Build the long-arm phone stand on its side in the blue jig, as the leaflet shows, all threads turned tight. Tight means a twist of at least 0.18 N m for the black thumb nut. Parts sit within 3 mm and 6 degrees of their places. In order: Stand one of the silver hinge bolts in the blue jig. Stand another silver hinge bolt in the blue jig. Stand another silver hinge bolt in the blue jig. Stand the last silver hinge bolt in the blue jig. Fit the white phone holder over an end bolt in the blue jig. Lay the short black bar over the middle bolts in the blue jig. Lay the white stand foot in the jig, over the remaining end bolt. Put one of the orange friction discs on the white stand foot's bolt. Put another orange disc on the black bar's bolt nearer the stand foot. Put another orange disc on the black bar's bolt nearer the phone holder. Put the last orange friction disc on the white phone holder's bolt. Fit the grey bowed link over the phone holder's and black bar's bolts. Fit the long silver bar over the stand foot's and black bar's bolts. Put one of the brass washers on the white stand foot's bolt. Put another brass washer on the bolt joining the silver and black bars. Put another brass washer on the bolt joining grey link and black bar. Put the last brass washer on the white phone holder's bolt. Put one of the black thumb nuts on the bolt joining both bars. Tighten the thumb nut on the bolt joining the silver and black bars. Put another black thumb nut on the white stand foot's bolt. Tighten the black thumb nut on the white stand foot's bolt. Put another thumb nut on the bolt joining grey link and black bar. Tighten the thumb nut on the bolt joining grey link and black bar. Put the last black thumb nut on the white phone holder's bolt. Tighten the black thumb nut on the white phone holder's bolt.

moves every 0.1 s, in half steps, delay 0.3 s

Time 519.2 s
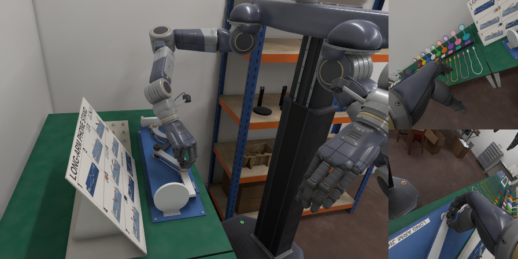C528 R499629438500600501565501424020t515529624i524563625m506565625r490542556l478541551e473552526 L568584355500600500587500550096t515512623i521394624m504394625r487393622l472396602e630596383

R499500501499432501500t500498500i500503500m500503500
R500500503500412500500t500497500i500504500m500504500
R501498501500408500500t500496500i500505500m500504500r500499502l500500501
R503498500500406500500m500503500r499499504
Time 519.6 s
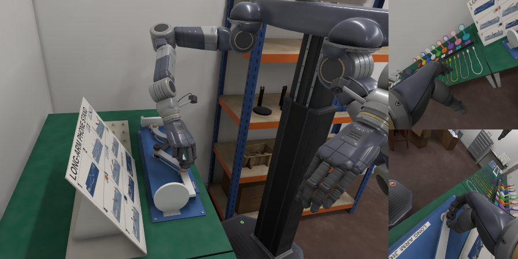C528 R499629438499600500570500429025t515527624i524566625m506567625r491541557l478541552e474553527 L568584355500600500587500550096t515512623i521394624m504394625r487393622l472396602e630596384

R503498503500406500500l501498505
R502500504500406500500l501498505
R500500503500406500500r500501504l501499502
R500498503501406501500l500500502
